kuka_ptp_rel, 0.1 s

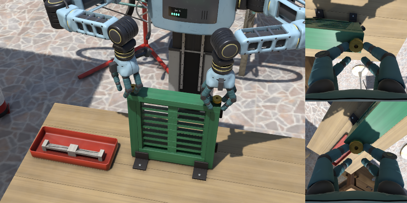R joints 87 43 -76 109 -89 101 -160, 444 -146 1102, 0 0 -100, 70 71 0, 25, tips 18 -20 132, 19 21 131, -19 20 131, -19 -17 131. L joints 99 43 -91 107 -83 93 159, 449 142 1101, 0 0 -100, -9 100 0, 26, tips 19 21 131, 19 -21 131, -19 -20 131, -19 20 131. Torso joints 781. Base. Camera 1379 158 1987, -70 -17 -69, -22 98 -2

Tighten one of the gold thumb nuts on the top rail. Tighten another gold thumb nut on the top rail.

R: PTP_REL {A1 -0.06, A2 0.05, A3 -0.01, A4 0.10, A5 -0.05, A6 -0.06, A7 1.64}
R: GRIP(27.8)
R: SET_middle({middle_x 0.0, middle_y -1.3, middle_z 0.0})
R: SET_ring({ring_x 0.0, ring_y 1.8, ring_z 0.0})
L: PTP_REL {A1 -0.01, A2 -0.04, A3 0.04, A4 0.24, A5 -0.21, A6 -0.06, A7 -1.05}
L: GRIP(26.9)
L: SET_middle({middle_x 0.0, middle_y 1.3, middle_z 0.0})
L: SET_ring({ring_x 0.0, ring_y -1.3, ring_z 0.0})
